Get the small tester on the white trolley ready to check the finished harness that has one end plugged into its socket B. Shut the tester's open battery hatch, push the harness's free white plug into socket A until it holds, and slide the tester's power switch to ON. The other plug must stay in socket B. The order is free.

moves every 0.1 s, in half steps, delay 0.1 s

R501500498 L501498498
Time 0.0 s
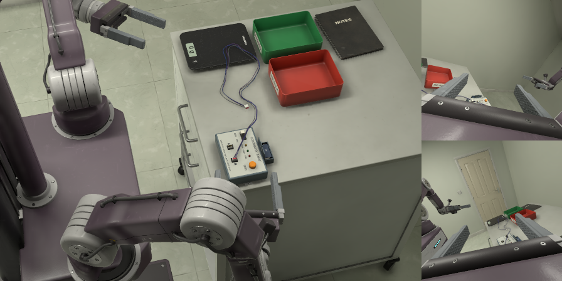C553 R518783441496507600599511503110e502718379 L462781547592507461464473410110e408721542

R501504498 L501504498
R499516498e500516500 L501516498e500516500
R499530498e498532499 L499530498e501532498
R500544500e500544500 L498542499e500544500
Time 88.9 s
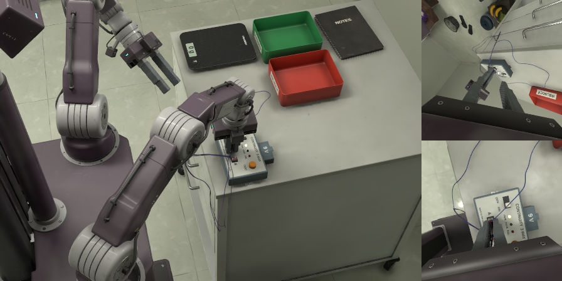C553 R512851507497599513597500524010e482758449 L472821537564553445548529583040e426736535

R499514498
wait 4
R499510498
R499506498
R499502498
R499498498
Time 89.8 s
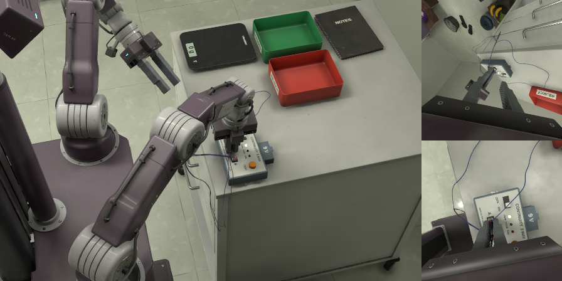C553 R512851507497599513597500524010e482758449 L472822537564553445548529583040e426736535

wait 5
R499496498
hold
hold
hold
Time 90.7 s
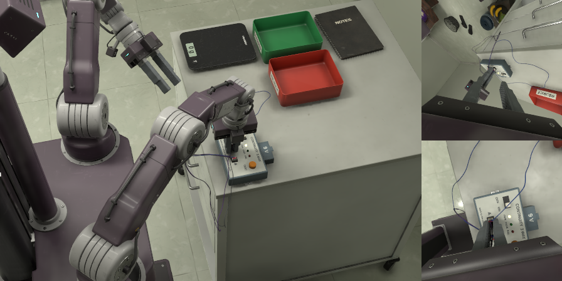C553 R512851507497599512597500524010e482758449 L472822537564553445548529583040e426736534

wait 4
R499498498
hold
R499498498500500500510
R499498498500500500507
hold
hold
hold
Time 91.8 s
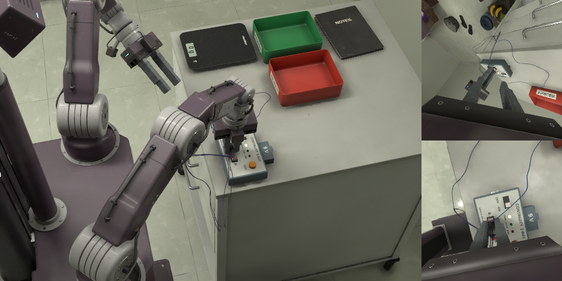C553 R512851507497599512597500524017e482758449 L472822537564553445548529583040e426736534

hold
R499496498
R499494496
R500488494
R500484494
R500478494
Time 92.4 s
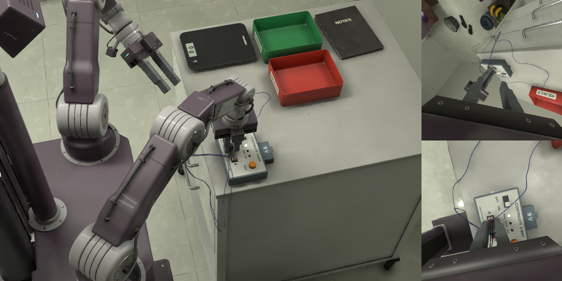C553 R512849506497599512597500524017e482757449 L472822537564553445548529583040e426736534

R500472494500500500513
R500464492
R500456492
R501444490
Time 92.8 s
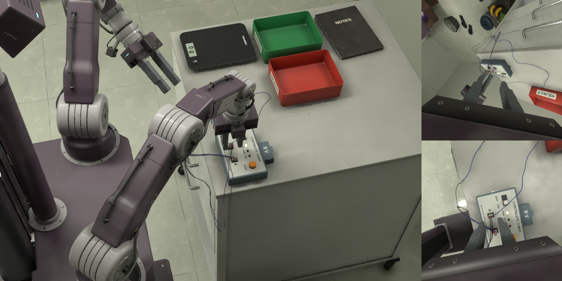C553 R512842505497599512597500524030e481753446 L472822537564553445548529583040e426736535

R502434488502500501515
R503426484506500502500
R501422477511500504500
R500422473519500506500
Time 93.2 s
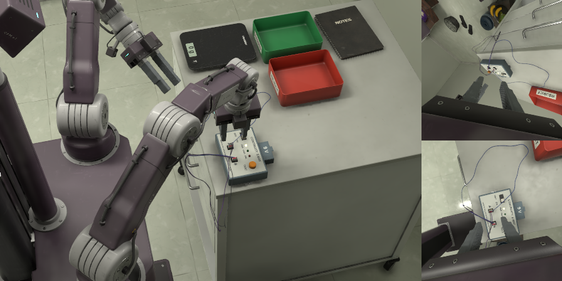C553 R513827502496598517597500524045e480744440 L472822537564553444548529583040e426736535

R501424469523500507500
R500438473521500506500
R500458481515500505500
R499480491
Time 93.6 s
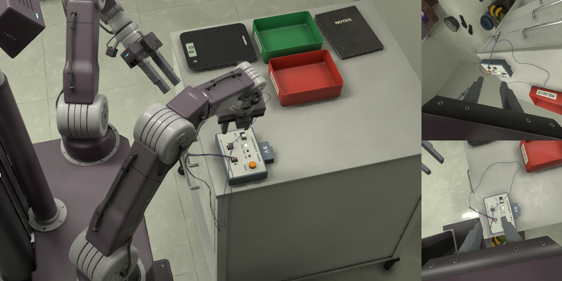C553 R513814498493595530597500524045e478735431 L472821537564553445548529583040e426736535

hold
hold
hold
hold
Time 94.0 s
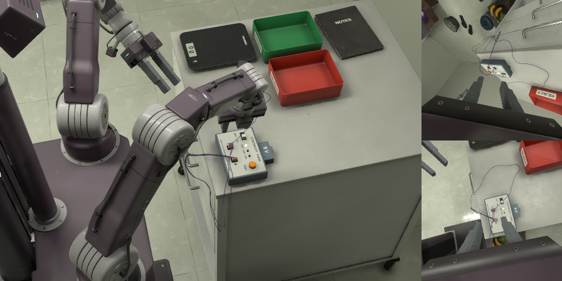C553 R513813497492595532597500524045e478733429 L472822537564553445548529583040e426736535

hold
hold
hold
hold
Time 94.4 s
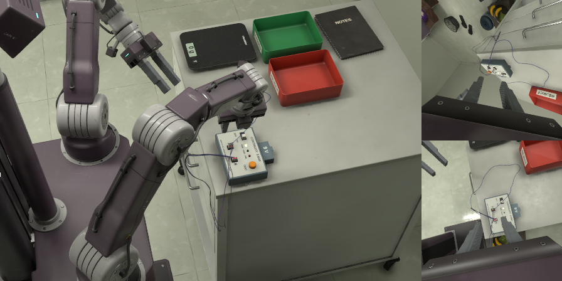C553 R513813497492595532597500524045e478733429 L472822537564553445548529583040e426736535

hold
hold
hold
hold
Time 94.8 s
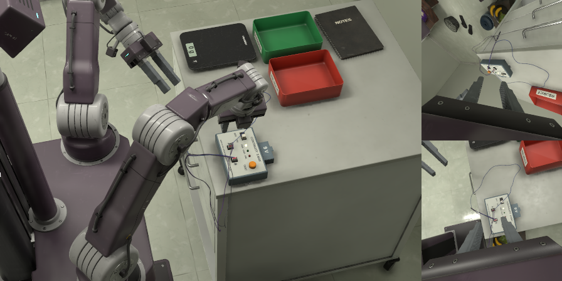C553 R513813497492595532597500524045e478733429 L472822537564553445548529583040e426736535

done
